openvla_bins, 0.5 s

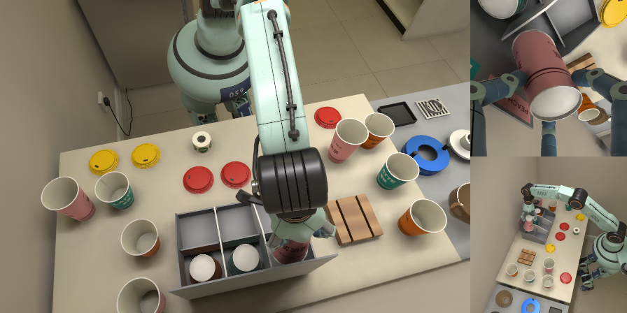R 122 138 576, 22 43 88, 74 -66 14, 56, tips 0 -35 146, 32 19 146, -30 18 146. Base. Camera 823, 0 -48 -88

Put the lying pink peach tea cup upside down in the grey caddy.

129 150 159 136 132 126 74 128 128 128 128 128 128 128 128 128 128 128 128
